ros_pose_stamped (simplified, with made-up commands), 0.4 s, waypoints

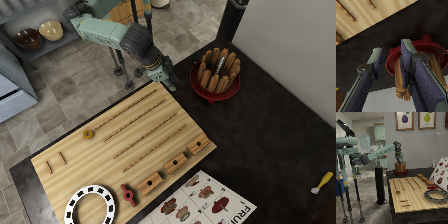R 795 -117 958, 17 37 -91, -91 42 0, 25. Base. Camera 1112 -334 1551, -34 22 -91, 53 85 0
pose: {position: {x: 0.7948, y: -0.1173, z: 0.9577}, orientation: {x: -0.528, y: 0.823, z: 0.113, w: 0.178}}
gripper: {position: 0.0252}
base: {forward: 0.0000, left: 0.0000, turn_left: 0.000}

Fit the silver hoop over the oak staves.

pose: {position: {x: 0.7956, y: -0.1178, z: 0.9565}, orientation: {x: -0.528, y: 0.823, z: 0.115, w: 0.178}}
base: {forward: 0.0695, left: -0.0574, turn_left: -0.028}
